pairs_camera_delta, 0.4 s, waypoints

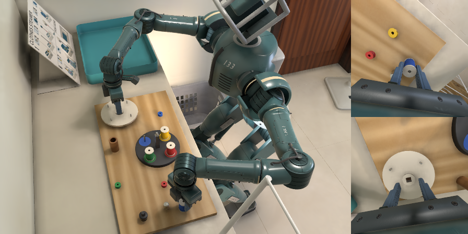R -234 -43 1358, 0 68 73, 32 69 -65, 48. L 27 279 1091, 0 68 74, 62 58 -53, 30. Base. Camera 1045, 0 -68 -74

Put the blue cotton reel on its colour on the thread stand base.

R: position x=+0 y=+0 z=+0 rotation rx=+0.5 ry=+0.3 rz=+0.4 | L: position x=-20 y=-63 z=-10 rotation rx=+0.0 ry=+0.4 rz=+0.4 grip=-8 | base forward=+0 left=+0 turn_left=+0.0
